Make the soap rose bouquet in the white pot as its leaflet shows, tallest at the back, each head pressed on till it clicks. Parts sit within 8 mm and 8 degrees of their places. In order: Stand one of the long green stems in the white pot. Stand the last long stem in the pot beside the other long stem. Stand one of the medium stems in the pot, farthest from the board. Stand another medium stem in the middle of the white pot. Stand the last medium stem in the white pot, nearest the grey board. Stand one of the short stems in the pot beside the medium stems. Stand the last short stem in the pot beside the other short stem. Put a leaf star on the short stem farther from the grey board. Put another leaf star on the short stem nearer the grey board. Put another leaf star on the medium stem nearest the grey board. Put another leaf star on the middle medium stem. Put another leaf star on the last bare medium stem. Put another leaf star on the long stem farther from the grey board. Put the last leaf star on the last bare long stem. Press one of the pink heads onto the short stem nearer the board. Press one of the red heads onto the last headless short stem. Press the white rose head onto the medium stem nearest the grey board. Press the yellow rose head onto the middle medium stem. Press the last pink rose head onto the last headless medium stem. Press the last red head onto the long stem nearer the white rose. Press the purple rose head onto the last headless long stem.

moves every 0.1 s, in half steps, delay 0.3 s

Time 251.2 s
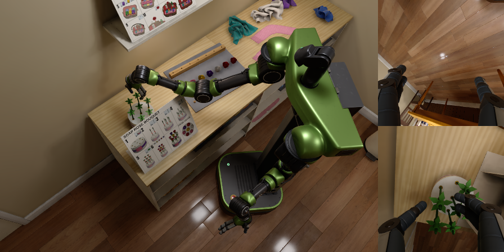C562 R425833482499600499588500452055t500463645i512536646m488536647e522808470 L561889300470588463594533501126t500575645i512426647m488426647e630843373

hold
R502494499
R503478500
R507462503
R530468518500504500500
R557490538500510500500
R585518557500514500500
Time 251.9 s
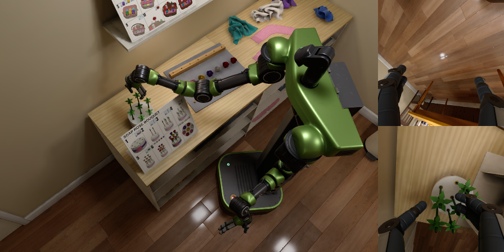C562 R426830482499600499588500452055t500463645i512535646m488535647e522807470 L561889300470588463594533501126t500575645i512426647m488426647e630843373

R602538567500516500500
R609550569500516500500
R611556568500516497500
R611558565500516497500
R613560564500516497500
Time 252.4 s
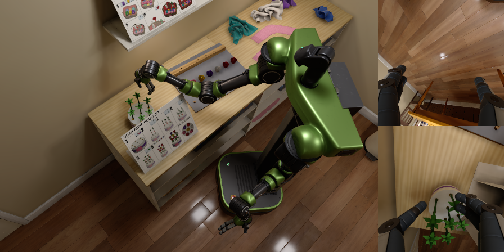C562 R440833491499600499583501445055t500464645i512535646m488535647e529816473 L561889300470588463594533501126t500575645i512426647m488426647e630843373

R613560564500516497500
R613560564500516497500
R612560562502516499500
R611562561502516499500
R607560559500516500500
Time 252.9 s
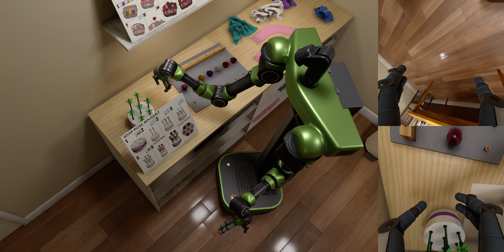C562 R463845506499600500576500435055t500463645i512535646m488535647e548832477 L561889300470588463594533501126t500575645i512426647m488426647e630843373

R600556556500516500500
R583546546499514498500
R563534536500512497500
R541520522502510499500
R524512512502508499500
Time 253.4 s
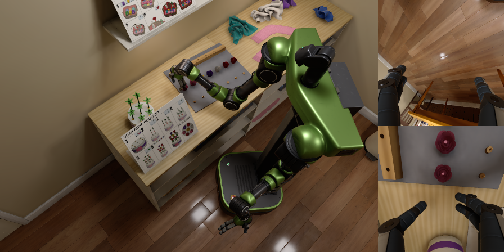C562 R486858519499600500568500427055t500464645i512535646m488535647e568841478 L561889300470588463594533501126t500575645i512426647m488426647e630843373

hold
R506500501
hold
hold
hold
